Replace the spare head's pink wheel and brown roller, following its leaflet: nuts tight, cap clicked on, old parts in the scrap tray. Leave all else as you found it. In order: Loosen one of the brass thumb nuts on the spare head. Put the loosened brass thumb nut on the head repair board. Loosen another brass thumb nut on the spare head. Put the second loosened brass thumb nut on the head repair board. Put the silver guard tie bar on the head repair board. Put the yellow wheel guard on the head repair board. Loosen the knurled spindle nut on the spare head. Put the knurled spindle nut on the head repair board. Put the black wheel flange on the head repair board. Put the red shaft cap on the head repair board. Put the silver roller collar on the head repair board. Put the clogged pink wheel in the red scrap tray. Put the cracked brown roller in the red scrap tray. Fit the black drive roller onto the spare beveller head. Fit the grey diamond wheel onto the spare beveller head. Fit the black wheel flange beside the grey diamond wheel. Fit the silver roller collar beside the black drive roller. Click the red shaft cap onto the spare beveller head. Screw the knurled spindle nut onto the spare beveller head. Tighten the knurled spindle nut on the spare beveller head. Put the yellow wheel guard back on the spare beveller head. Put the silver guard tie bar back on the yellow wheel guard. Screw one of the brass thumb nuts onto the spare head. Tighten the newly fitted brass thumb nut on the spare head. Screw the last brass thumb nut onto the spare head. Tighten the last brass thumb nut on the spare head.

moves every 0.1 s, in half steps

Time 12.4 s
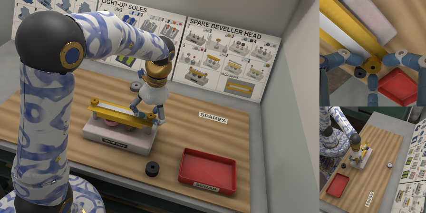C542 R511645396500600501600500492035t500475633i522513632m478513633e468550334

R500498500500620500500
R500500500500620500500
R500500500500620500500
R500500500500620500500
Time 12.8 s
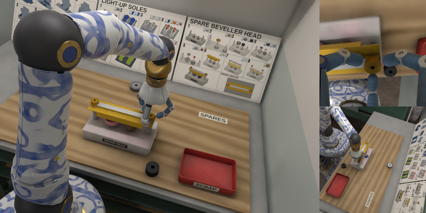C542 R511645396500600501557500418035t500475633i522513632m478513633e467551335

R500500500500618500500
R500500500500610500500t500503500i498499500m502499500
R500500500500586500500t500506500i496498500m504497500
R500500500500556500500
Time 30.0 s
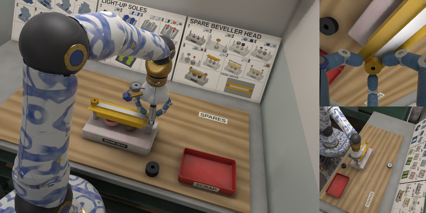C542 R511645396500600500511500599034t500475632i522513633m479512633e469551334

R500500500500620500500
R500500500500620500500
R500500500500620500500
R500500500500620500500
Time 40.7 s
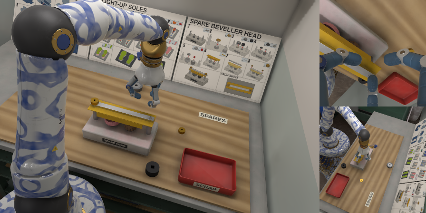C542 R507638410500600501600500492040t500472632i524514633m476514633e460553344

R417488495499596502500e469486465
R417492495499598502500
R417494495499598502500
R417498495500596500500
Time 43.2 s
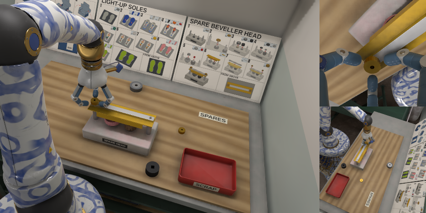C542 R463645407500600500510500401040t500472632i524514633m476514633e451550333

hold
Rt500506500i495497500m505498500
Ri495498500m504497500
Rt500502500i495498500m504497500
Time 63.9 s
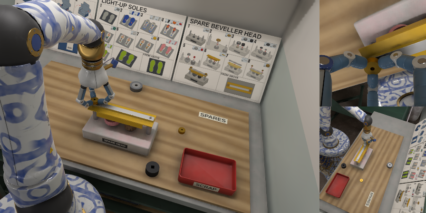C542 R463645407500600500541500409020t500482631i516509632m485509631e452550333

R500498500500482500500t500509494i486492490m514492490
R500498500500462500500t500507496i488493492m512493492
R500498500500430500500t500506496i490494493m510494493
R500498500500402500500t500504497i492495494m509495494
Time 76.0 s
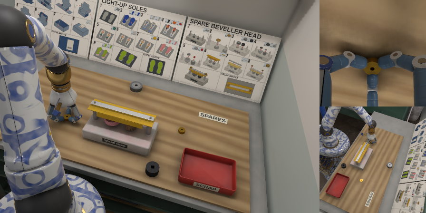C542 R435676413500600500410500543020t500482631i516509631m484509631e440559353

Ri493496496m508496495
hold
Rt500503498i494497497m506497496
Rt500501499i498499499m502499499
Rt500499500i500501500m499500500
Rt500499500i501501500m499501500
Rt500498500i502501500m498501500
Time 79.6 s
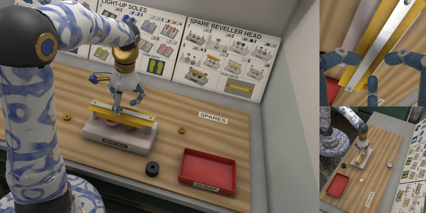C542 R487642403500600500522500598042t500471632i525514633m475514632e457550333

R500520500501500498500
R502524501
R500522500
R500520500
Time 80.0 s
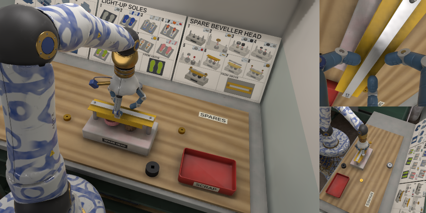C542 R488646403501600500522500598042t500471632i525514633m475514632e457550335

R500516500e492504509
R500508500e492502506
hold
hold
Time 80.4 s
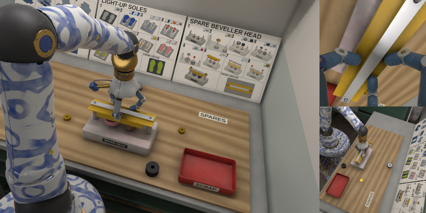C542 R487648403501600500522500598042t500471632i525514632m475514632e456550336

Rt500504501i498499501m502499501
Rt500510501i493496501m507496501
Rt500511500i490494500m510494500
Rt500502498i496498498m504498498
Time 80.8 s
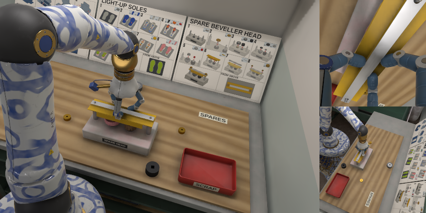C542 R487648403501600500522500598028t500479633i519511633m480511633e456550336

Rt500503496i494496495m506497495
Rt500506495i492495493m508495493
Ri493495496m507495496
Rt500508498m505495498
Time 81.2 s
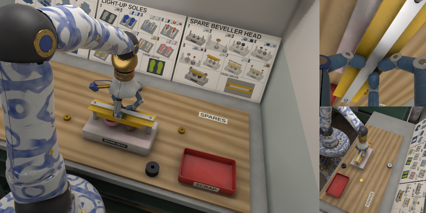C542 R488648403501600500522500598020t500480631i513510629m487510629e456550337

Rt500509497i496494499m504494499
Rt500510496
Rt500509496i494494496m506494496
hold
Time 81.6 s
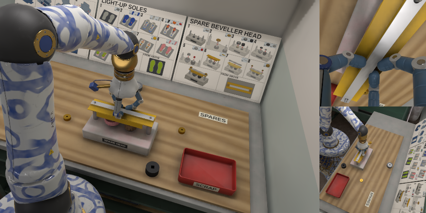C542 R488648403501600500522500598018t500480632i512510630m488510630e456550336

hold
R500498500
R502490501
R502480501
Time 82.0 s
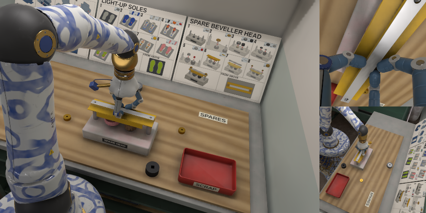C542 R488647403501600500522500598016t500480632i510510629m490510629e456550336

R500484500
Rt500509495i498494497m502494497
hold
hold
R500490500
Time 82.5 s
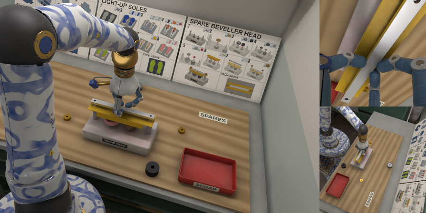C542 R488645403501600500522500598016t500480632i510510629m490510629e456550335

R500482500
R500480500
R500480500
R500486500t500509494i499493497m501493497
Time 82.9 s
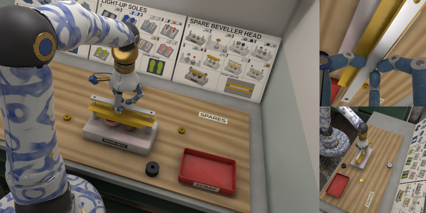C542 R488642403501600500522500598016t500480632i510510629m490510629e457550333

hold
hold
hold
R509496508500502503500
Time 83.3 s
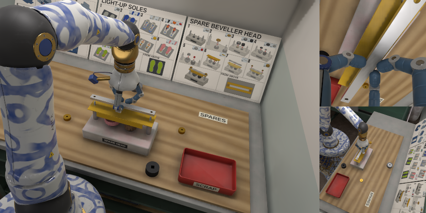C542 R488641403500600500522500598016t500480632i510510629m490510629e457549333

R521494518
R539500531499504502500
R550510540500510500500
R562522551501518498500
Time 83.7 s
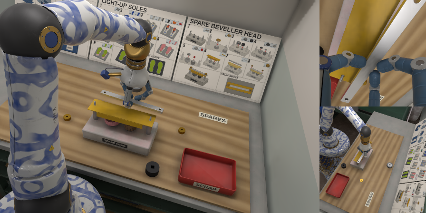C542 R496642411499600500528501596016t500480632i510510629m490510629e456552343

R570530557501524498500
R576538562501528498500t500509495i497494496m503494496
R574542564501530498500
R574546561501530498500
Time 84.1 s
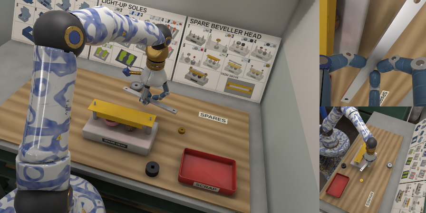C542 R511650424499600499546501589016t500480632i510510629m490510629e460563362

R573548560503530500500
R571554559503530500500
R567558557503530497500
R558560550503524497500
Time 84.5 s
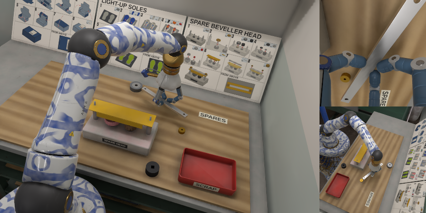C542 R525662436499600499564501577016t500480632i510510629m490510629e470578378

R545560539503518500500e536566541
R532554525503510500500
R517546514
R506534505503502497500
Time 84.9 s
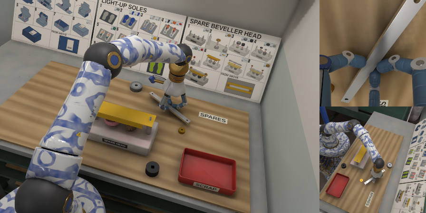C542 R531672440499600500568501573016t500480632i510510629m490510629e476589384

R502524501
R500512500
hold
hold
hold
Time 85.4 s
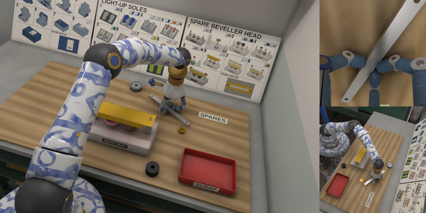C542 R531676441500600501569500572016t500480632i510510629m490510629e476590385

R500500500t500504498i499497499m501497499
Rt500501500i499500500m501500500
Rt500499500i501500500m499500500
Rt500498500i502501500m498501500
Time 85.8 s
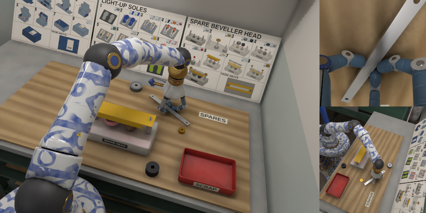C542 R531676441500600501569500572017t500479633i510511629m490511630e476590385

Rt500497500i503501500m497501500
Rt500497499i503501500m497501500
Rt500492500i510504502m490504502
Rt500494500i511503502m489503502
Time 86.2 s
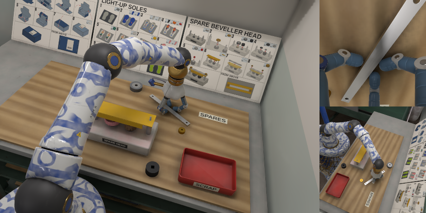C542 R531676441500600501569500572030t500473632i516513630m483513630e476590385

Ri510503502m490503502
hold
R500490500i503500501m497500501
R500474500i502500501
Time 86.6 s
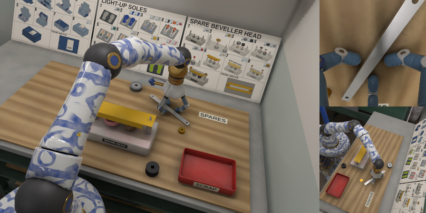C542 R531674441500600501569500572041t500471632i524515632m476515632e476590385

R500452500
R500434500
R500416500
R500402500499500502500
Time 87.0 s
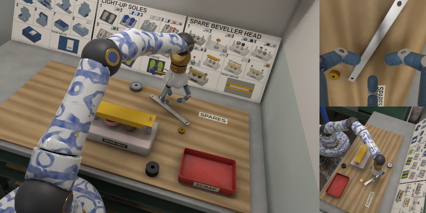C542 R531659441500600501569499572042t500471632i525515632m475514632e476585382

R500392500
R501390498
R500388500
R500388500
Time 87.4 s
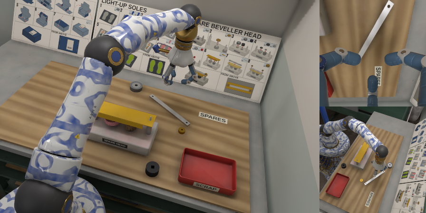C542 R531639441500600501569500572042t500471632i525515632m475514632e479581378

R500400500
R500422500
R502438501
R502446501
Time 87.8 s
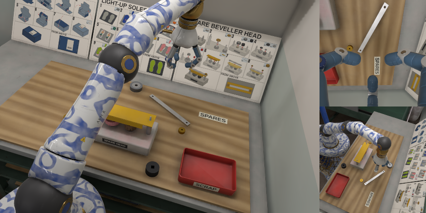C542 R531619441500600500569499572042t500471632i525515632m475514632e487585378

R498466499e568558503
R500490497e535534499
Re510510498
hold
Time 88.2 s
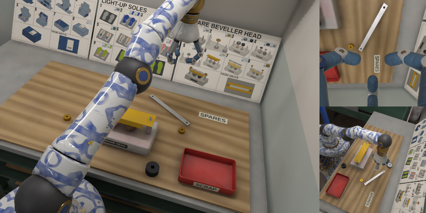C542 R531616441500600500569500572042t500471632i525515632m475514632e496592378

hold
hold
Rt500498503i503501503m497502503
Rt500486511i513507511m487508511
Rt500469515i530517515m470517515
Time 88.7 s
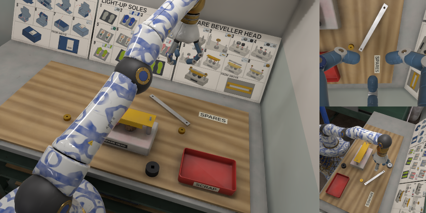C542 R531616441500600500569500572045t500469634i526515634m474515634e496592378

Rt500457511i540523511m461523511
Rt500465504i529517504m471517504
Rt500477499i519511499m481511499
Ri508505498
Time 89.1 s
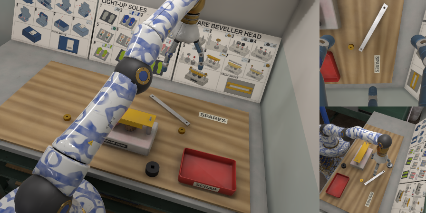C542 R531616441500600500569500572134t500425648i565538648m435538648e496592378

hold
Rt500500499i501500499
R496500499t500509500i495497500m505497500e464470498
R488504490t500512500i490494500m510494500e420428492
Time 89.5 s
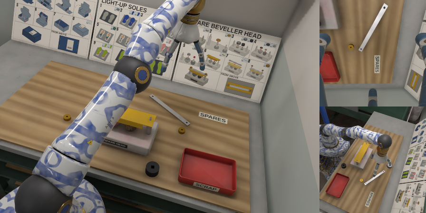C542 R531616441500600500569500572142t500419647i570541647m429541647e494590378

R480506480501498498500t500511500i490494500e411420484
R469514471500494497500t500508499i491495499m508495499e414424471
R455522461498488499500t500505499i491495499m509495499e411424460
R437530448498478499500t500504500i490494500m509495500
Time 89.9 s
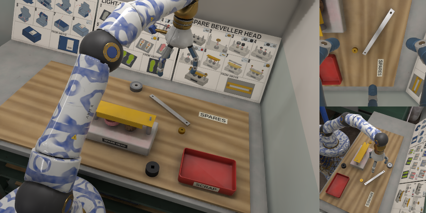C542 R525620435500600500566500575115t500434646i556533646m443533647e475573373

R424534438500470500500t500505500i489494500m510494500
R420538431500464500500t500507500i495497500m504497500
R417540431498464499500t500508500i496498500m504498500
R418540432497464500500t500508500i498499500m504498500
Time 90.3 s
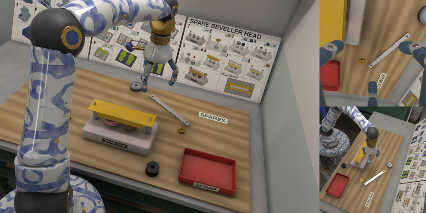C542 R509628421500600501546499589098t500442647i548528646m451528647e460558356

R418540432497464500500t500498500i494497500m505497500
R427536437497470500500t500503500i488493499m512493499
R435530447499478502500t500501500i500500501m501500500
R450524460499486502500t500505500i498499500m503498500
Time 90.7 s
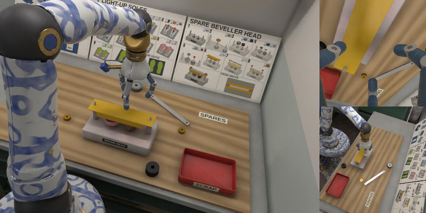C542 R493635409500600501525499597083t500445647i540523646m459524646e457551338

R464518469t500502500i506503500m495503500
R479510482
R491504492
R497500500499500502500i502501500
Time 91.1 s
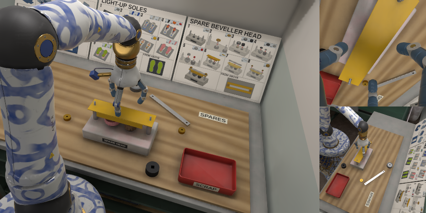C542 R488638404500600501523499597089t500447647i545526646m455526646e458549332

hold
R500500500
R500506500
R500518500497500500500
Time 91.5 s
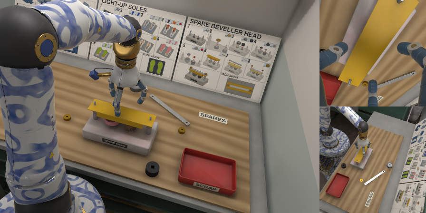C542 R488638404500600500522500597090t500447647i546526646m454526646e457549333

R500530500
R500536500
R500534500
R500528500
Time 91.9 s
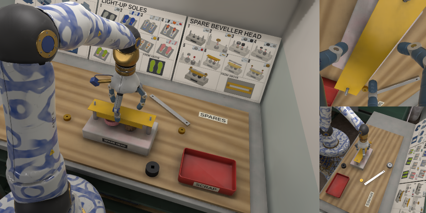C542 R488645404500600499522501597090t500447647i546526646m454526646e457550337

R500522500
R502516501
R500510500
hold
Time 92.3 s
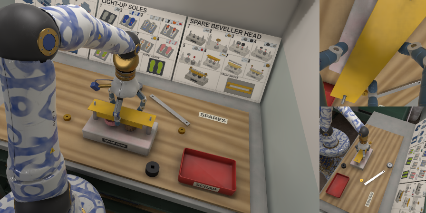C542 R488649404500600499522501597090t500447647i546526646m454526646e456551339

hold
R500500500i499500500m501499500
Rt500506500i494497500m506497500
Rt500512500i490494500m510494500
Rt500512500i490494500m511494500
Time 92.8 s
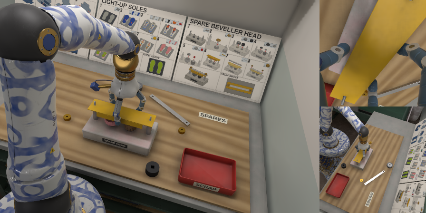C542 R488649404500600499522501597079t500452647i541524646m459524646e456551339

Rt500512500i490494500m510494500
Rt500503499i497497499m503497499
Rt500509498i492493498m507493498
Rt500514496i487489496m512489496
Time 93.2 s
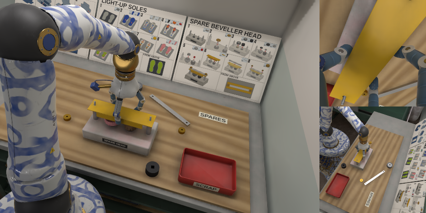C542 R488649404500600499522501597071t500455647i536523646m464523646e456551339

hold
Rt500518496i488488496m513488496
Ri491487497m510487497
Rt500517497i492487497m508487497
hold
Ri494486497m506486497
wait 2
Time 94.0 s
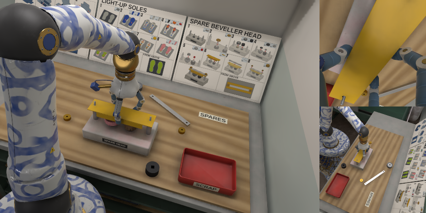C542 R488649405500600499522501597064t500455647i531521645m469521645e456551339

R501492498i495486498m505486498
R500484497
R500476497i488490497m512490497
R498474499
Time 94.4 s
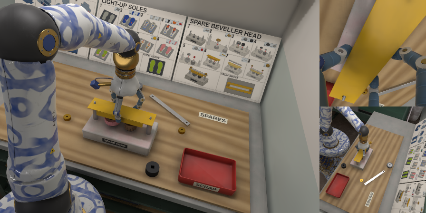C542 R488647405500600499522501597064t500455647i531521646m469521646e457551337

R498474499
R500476500i492489497m508489497
R500484500
R500492500i494488497m506488497
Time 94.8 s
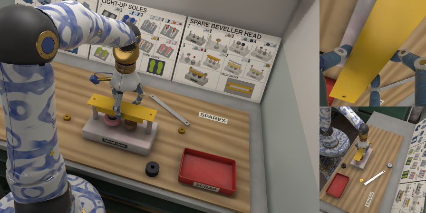C542 R488642404500600499522501597060t500455647i527522646m473522646e457550335

R500496500
hold
hold
R498490499i495487497m505487497
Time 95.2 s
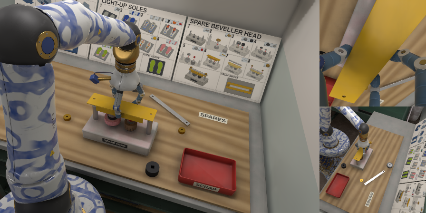C542 R488642404500600499522501597060t500455647i527521646m473521646e457550335

R494476500
R480464499503498500500
R460460497
R436466492500500500500
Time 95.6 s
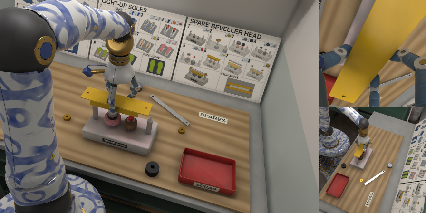C542 R482635404500600501522499598060t500454647i527521646m473521645e458549330

R416476494i496487497m504487497
R403490493
R397500491
R397512491
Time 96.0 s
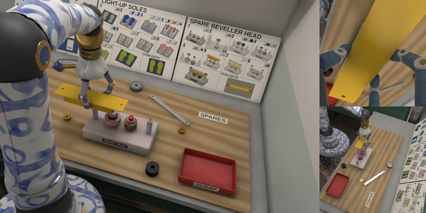C542 R461633402501600500522499598060t500454647i528520645m473520645e458548324

R399520492i492491497m508491497
R400528493
R403536493499502502500
R407546491
